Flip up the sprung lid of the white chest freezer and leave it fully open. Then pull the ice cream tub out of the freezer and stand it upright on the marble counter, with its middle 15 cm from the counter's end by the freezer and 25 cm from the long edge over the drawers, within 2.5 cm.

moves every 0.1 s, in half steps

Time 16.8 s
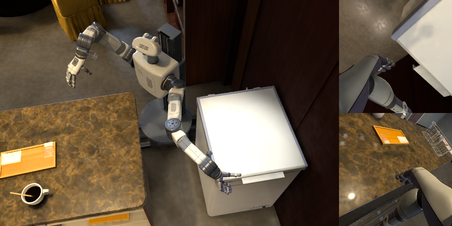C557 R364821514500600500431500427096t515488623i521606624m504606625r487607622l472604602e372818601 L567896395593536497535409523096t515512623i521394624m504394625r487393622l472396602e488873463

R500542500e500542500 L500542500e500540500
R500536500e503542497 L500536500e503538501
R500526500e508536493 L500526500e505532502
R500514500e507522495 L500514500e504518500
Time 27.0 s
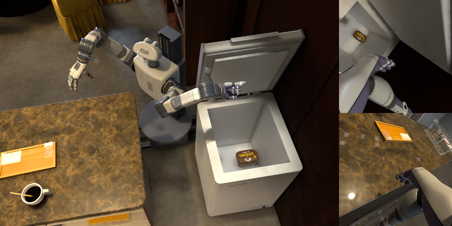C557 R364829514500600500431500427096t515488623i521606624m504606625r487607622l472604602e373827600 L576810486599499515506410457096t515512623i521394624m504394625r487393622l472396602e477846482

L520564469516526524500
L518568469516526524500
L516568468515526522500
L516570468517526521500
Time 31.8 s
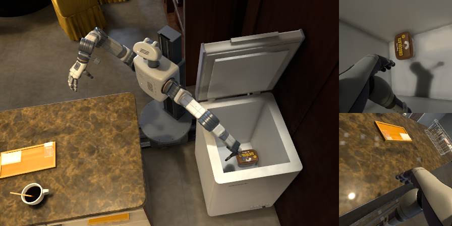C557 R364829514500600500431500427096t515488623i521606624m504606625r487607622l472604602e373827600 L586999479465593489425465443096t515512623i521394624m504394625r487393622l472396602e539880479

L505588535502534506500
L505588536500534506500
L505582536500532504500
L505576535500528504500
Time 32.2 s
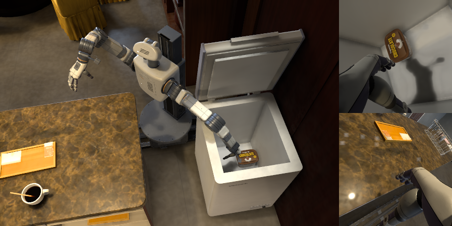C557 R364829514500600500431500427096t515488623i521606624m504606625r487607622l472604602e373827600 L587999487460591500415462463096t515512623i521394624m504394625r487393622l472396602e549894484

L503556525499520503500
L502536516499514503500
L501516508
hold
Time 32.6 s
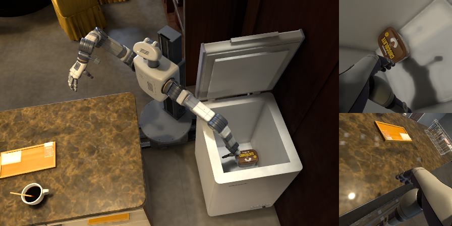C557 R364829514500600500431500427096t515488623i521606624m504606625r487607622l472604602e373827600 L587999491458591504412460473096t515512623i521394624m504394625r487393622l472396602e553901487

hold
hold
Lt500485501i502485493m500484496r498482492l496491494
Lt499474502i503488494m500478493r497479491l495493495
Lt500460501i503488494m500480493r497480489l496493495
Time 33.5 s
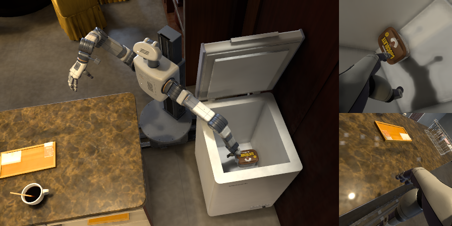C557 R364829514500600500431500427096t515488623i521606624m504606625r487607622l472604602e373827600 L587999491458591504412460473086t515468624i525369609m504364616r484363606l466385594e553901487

Lm500496498
Lt500499500
hold
hold
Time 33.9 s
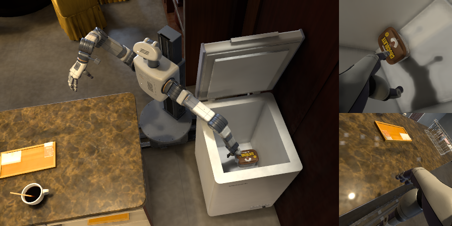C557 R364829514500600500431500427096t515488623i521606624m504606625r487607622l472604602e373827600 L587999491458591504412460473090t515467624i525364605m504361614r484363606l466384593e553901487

hold
L504510505499502498500
L510522509497502499500
L517540517495504498500
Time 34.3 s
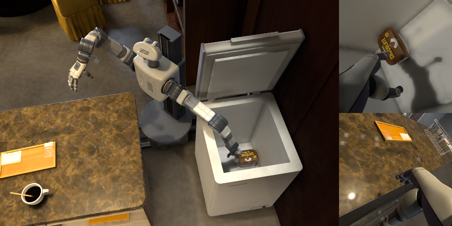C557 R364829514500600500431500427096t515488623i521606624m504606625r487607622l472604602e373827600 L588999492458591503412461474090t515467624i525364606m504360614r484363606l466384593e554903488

L524556523492506497500
L523566528490508497500
L523566526490508497500
L513560523491510499500
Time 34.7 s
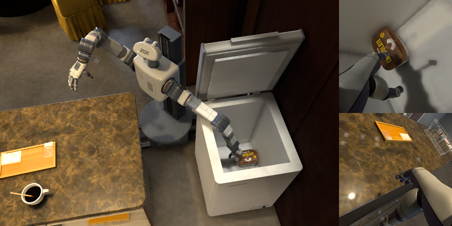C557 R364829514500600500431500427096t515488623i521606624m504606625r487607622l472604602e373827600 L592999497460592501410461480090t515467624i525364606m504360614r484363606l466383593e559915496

L502552516492510501500
L500536511494508502500
L498522505497506503500
L499510503
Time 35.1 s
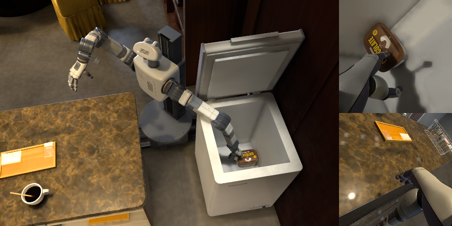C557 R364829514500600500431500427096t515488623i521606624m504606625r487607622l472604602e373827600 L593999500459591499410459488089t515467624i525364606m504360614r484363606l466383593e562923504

hold
Lm501500500
Lm501499500
Lm502499500
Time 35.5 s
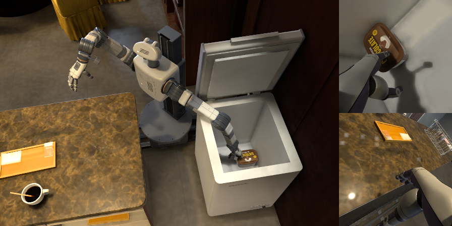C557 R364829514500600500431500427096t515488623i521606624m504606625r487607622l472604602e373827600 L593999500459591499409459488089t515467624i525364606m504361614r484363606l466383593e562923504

L496502500
L490504502499500503500
L482506503m501500499
L474506504500500504500m500502500
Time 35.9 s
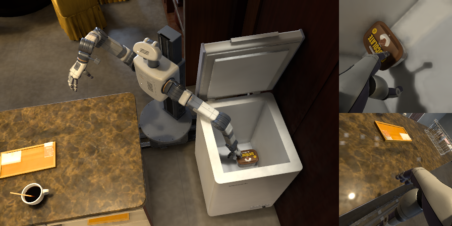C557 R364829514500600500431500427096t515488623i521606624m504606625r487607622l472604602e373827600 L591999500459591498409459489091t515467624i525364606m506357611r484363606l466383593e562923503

L467506504500498506500m498506503
L465504505501498508500m496511507
L464504505502498510500m495515510
L464504505502496512500t501500500m495514510
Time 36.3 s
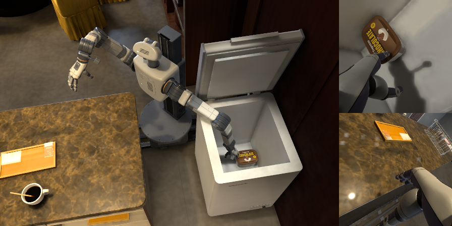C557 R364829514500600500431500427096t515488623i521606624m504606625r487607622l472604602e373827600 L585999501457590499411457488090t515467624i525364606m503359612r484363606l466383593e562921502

L461506504504496511500m496511509
L461506504502498512500m499509508
L468508501502498512500m502509508
L477508502m506510508
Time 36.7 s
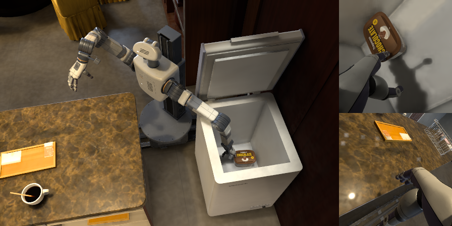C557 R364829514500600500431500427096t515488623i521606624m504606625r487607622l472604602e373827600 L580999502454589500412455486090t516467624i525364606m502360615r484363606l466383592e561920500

Lt499500500m507510506
L487512499m508507503
Lm507502499
Lm504500497
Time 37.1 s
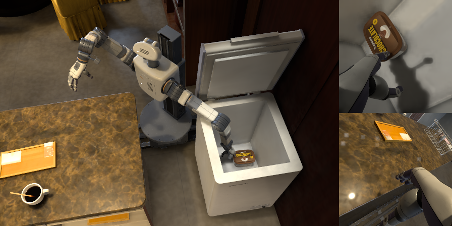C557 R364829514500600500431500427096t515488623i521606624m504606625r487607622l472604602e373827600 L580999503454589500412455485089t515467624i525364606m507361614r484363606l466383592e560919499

Lm501500498
L493506492m498500499
L497500493500500506500m496500502
L506494493501498504500m495506507
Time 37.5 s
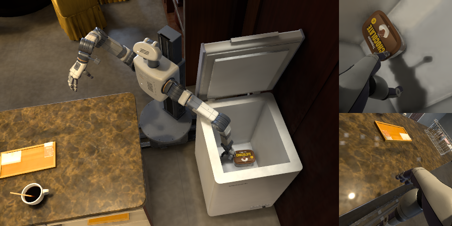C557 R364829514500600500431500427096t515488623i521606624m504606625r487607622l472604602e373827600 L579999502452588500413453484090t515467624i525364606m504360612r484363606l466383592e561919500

L512490493502498499500m495508508
L519490495500498496500m498504504
L523494493498500494500m502498498
L528502496498502494500m503495496
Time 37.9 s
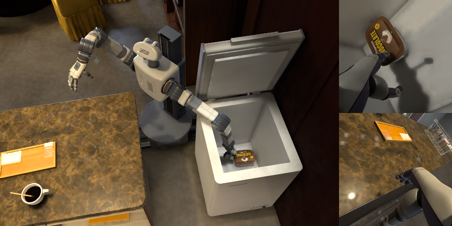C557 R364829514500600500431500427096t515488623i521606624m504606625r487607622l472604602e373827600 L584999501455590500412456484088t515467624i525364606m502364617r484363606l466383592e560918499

L526510496496504495500
L520516501497504497500t500501500m501498498
L516516503496504500500
L507514502
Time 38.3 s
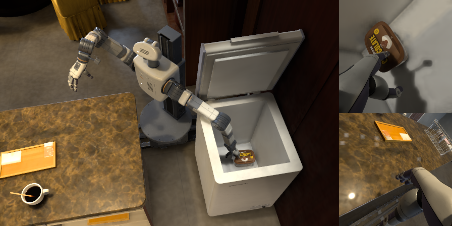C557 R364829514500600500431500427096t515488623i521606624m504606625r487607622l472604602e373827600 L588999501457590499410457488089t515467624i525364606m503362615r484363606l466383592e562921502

L503514503499502503500m502498499
L498514501499502503500m502497498
Lm503496498
Lm502496497
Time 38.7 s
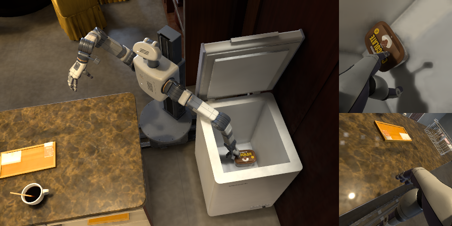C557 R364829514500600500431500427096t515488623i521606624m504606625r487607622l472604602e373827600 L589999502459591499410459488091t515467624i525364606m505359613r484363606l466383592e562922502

Lm502497499
Lm501500501
Lm499504504
Lm498509506
Lt501500500m497510506
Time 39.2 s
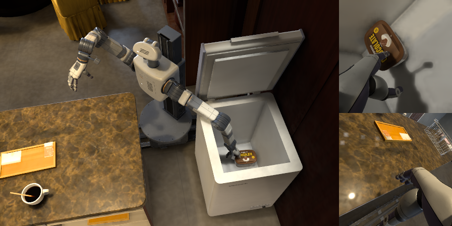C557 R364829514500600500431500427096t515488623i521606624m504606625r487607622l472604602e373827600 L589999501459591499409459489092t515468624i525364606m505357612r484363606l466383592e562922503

L489510500
L483510500501500508500m498511506
L473510502500498511500m498513507
L467512504m499514508
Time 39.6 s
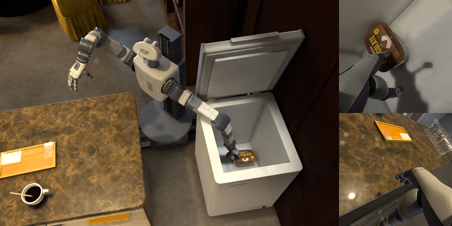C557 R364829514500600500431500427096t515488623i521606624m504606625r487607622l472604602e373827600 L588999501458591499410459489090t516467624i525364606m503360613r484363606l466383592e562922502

L461512504501498513500m501513509
L456512504503496514500m502511508
L455512504503496514500m503508507
L454512503502498516500t499500500m502507507
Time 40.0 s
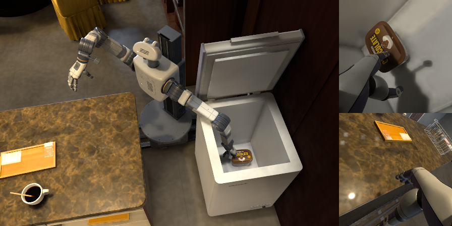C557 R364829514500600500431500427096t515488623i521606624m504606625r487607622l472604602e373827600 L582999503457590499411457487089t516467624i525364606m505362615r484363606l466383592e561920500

L454510503502498516500m501506506
L454510503502498516500m499509507
L453510501502498516500m496510506
L458510503503498514500m494505503
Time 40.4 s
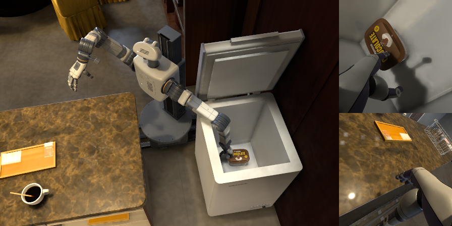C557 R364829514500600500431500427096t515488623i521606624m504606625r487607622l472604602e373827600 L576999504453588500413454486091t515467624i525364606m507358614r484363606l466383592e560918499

L466512500503498514500m492502500
L474512499m494501498
Lm496502499
Lm500507504
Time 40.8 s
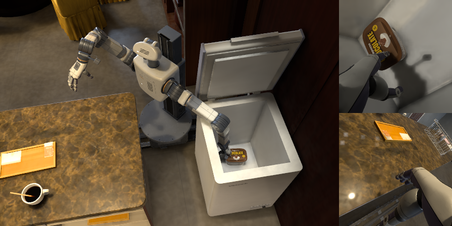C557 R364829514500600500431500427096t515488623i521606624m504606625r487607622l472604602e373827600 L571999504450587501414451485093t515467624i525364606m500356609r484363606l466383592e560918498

Lm505513509
Lt501500500m508514511
L489510498m510511510
L483512496499498509500t501500500m510509508
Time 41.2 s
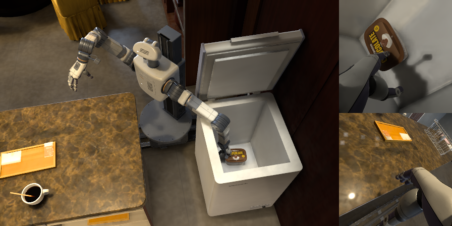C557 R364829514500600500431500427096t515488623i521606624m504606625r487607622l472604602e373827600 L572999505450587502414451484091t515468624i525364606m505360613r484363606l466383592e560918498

L478512493t501500500m508509508
L469512492501500513500m506512509
L461510493501500515500m501513509
L456510495500500517500t499500500m495512507
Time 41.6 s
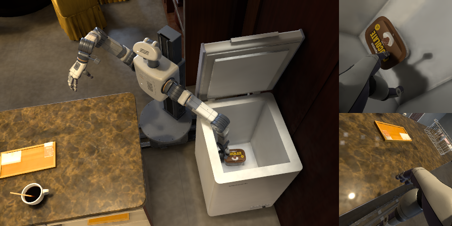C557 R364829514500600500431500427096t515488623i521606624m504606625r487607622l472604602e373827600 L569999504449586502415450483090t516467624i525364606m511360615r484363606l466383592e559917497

L451510495500498517500m488506503
L450512498503498518500m484502499
L452512497503498518500m485501497
L452510499505496518500m491500497
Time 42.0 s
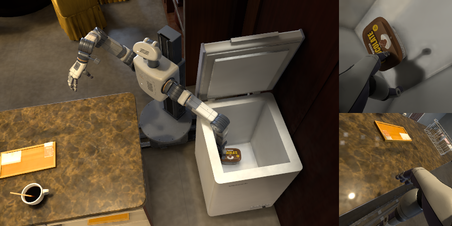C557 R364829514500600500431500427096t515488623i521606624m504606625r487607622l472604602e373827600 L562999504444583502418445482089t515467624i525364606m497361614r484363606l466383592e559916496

L454506498505496518500m502501499
L457504495503496518500m513501503r502500500
L462504495503496518500m516505507
L468506495501496515500m516507508
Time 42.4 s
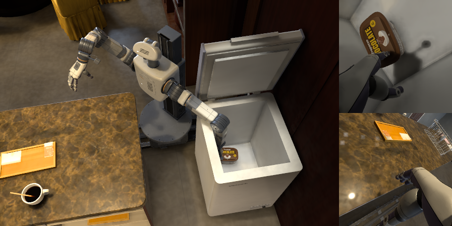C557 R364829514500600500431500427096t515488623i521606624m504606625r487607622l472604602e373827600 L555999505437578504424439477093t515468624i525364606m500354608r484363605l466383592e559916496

L473510491501498513500m516508508
Lm516512509
Lt501500500m511516511
L485516493m506519511
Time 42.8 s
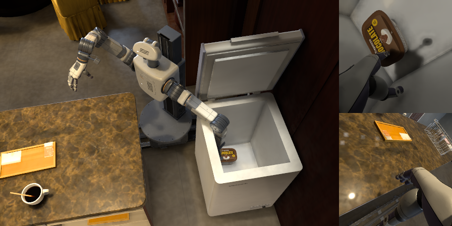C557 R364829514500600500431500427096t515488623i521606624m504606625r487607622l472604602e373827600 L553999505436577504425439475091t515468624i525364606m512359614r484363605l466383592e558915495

Lm498513508
Lm489506502
Lm485498497
Lt499500500i499505504m486506501r501507505l502503503
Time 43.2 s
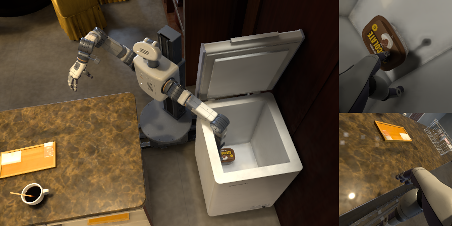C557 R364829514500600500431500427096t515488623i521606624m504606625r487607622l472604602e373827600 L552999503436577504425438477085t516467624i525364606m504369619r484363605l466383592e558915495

Li498512509m490512503r502512509l503506505
Lm495516506
Lm498513505r501506504
Lt502506500i500498498m498507502
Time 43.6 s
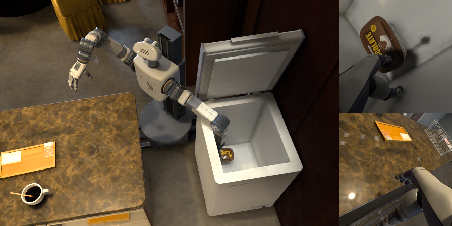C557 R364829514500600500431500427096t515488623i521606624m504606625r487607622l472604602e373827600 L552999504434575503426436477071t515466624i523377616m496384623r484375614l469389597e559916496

Lt505507500i501493494
Lt511507501i501492494
Lt511507501
Lt506506501i501492494
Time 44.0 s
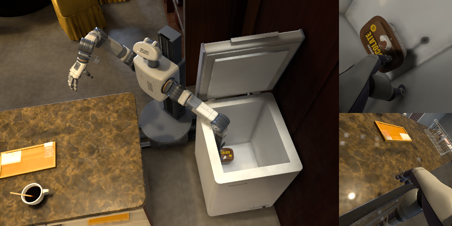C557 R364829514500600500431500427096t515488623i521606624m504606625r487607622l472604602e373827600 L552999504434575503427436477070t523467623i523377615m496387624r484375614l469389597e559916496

Lt497506501
Lt490505501i500492494
Lt490505501
hold
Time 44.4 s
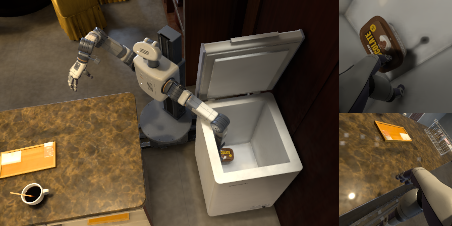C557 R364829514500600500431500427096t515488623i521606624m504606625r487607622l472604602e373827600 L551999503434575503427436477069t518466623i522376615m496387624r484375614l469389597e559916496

L496504501t495506501i503492494
L500498500503500503500t495506501i504492494
L506488500505500502500t495506501i505493494
L518478497507500497500i503497498
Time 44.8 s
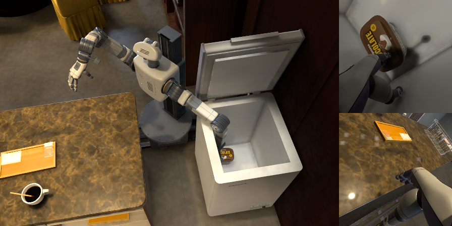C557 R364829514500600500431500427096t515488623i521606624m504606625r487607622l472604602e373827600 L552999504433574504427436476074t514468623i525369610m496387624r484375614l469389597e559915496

L532470499508500493500t497503500i498505504
L544478498505500490500i497507505
L555490503502502489500i497507505
L562500504499502485500
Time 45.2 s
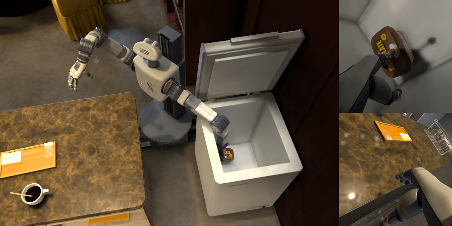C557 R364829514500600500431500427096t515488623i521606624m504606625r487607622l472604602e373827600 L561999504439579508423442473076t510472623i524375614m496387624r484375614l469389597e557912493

L562504504498502484500
L559506503496502484500
L561506503496504484500
L560508507496504484500
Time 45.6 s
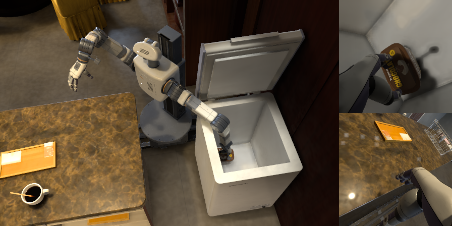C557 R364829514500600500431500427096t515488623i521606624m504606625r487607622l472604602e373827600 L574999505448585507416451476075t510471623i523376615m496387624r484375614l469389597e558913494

L555512505494504485500
L548518508491502486500
L537524512489504487500
L523528510488504490500
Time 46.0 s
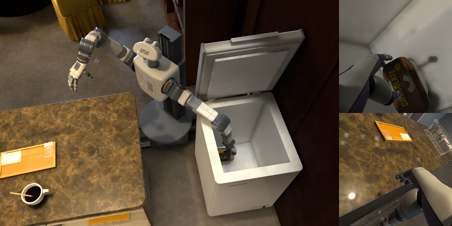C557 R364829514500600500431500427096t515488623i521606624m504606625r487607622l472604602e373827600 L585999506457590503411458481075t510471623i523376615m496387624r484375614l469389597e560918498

L514530508489504493500
L505526507494504500500
L494522502498504505500
L483516500498500507500
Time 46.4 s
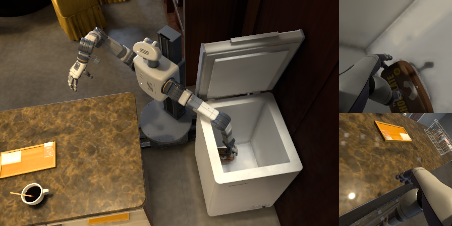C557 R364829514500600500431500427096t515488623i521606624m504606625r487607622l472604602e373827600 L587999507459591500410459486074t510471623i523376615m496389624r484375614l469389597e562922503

L470518499499500509500
L463518497500500511500
L457518499498498511500
L452520499497498514500m499503502
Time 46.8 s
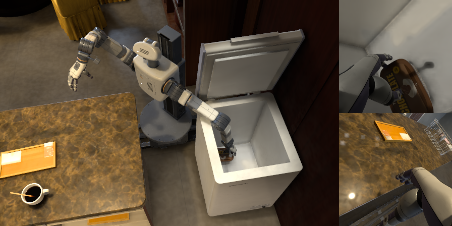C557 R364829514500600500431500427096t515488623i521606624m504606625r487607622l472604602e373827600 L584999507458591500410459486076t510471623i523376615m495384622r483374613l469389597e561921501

L452520499
L452522497497498514500
L451522495497498514500
L450522498497498516500
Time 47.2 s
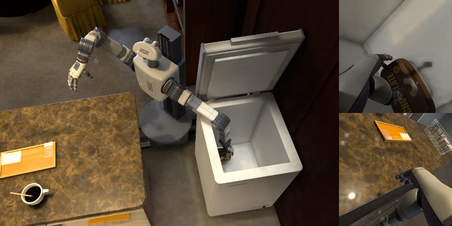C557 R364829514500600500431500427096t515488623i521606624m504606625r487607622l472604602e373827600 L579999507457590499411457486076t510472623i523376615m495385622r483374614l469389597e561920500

L452522499
L457522499
L463524497497498514500
hold
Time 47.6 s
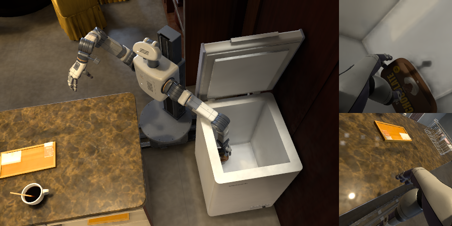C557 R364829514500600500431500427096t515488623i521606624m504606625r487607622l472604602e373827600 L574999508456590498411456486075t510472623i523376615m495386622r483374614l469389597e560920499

hold
hold
L477520496
L480516497500500511500
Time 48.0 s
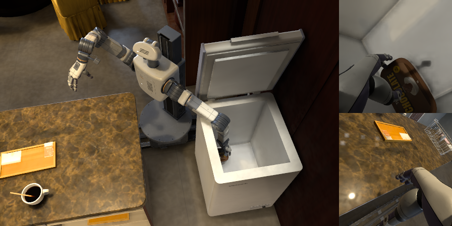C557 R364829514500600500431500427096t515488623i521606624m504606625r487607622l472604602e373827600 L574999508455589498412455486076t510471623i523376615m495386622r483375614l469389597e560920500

L484510497501498508500
L489502498500498506500
L497498499500498504500
L506496500500500500500
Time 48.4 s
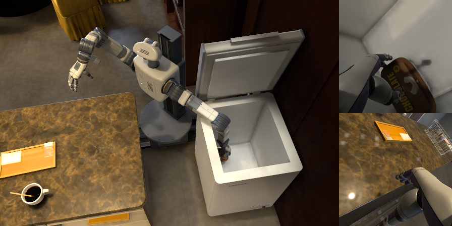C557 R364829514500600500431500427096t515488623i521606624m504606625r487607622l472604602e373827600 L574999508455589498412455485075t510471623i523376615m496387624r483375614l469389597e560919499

L511500502
L511508502498500501500
L510516503
L503518501496500501500
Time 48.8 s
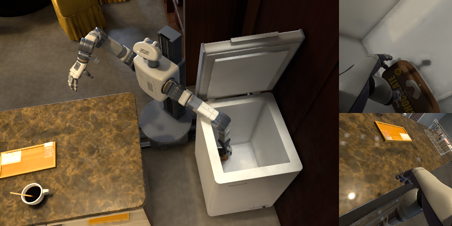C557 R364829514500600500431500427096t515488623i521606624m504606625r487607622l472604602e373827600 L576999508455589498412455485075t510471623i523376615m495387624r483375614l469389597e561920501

L491516499497500503500
L481514496498500507500
L476510494
L473506495498500507500
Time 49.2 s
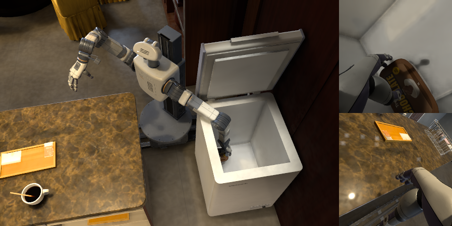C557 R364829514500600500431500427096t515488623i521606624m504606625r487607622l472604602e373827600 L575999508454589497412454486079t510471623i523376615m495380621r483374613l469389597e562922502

L472504494
L475506497
Lm499512504
Lm498514505
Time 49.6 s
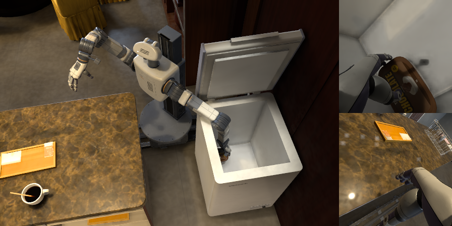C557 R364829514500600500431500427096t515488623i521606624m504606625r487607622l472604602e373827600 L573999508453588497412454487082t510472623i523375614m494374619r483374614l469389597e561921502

L483506496i500502501m498515505
Li499503502m497516505
Li499504503
L483508496i499506504
L485510495501498508500i500506504
L485512495i501506504
